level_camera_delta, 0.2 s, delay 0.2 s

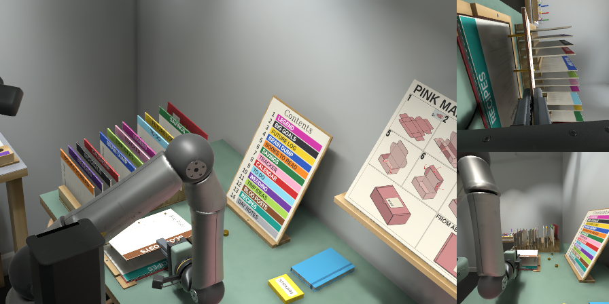R -92 1209 1420, -53 14 84, -8 -99 11, 2. Camera 1282, 3 54 84, 100 -6 0

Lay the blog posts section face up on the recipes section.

R500509500500500500498
